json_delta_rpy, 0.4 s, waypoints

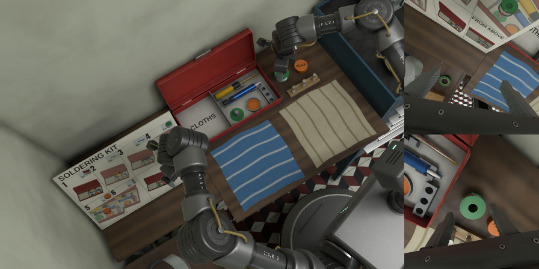R 599 -249 63, 1 0 -100, 46 -89 0, 65. L 567 280 225, 0 0 -100, 0 -100 0, 110. Base. Camera 205 370 1428, 31 -16 -94, -74 -66 -13

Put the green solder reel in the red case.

{"right": {"position": {"x": -1.3, "y": -3.6, "z": -4.7}, "rotation": {"roll": 0.0, "pitch": 0.5, "yaw": -1.0}}, "left": {"position": {"x": 0.4, "y": 0.9, "z": -0.4}, "rotation": {"roll": 0.0, "pitch": -0.1, "yaw": 0.0}}}
